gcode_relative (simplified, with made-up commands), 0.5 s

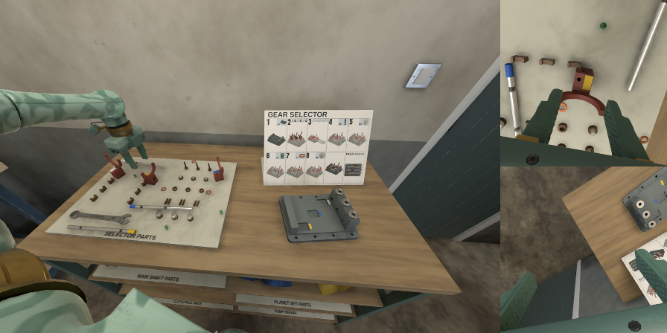R 516 -368 481, 0 0 -100, 0 100 0, 110. L 435 595 128, 0 0 -100, 99 16 0, 48. Base. Camera 135 30 528, 70 27 -66, 36 -93 0

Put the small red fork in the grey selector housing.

T2 G91 G1 X0.3 Y-0.4 Z-2.7
M100 (base) -0.3 -0.2 0.0
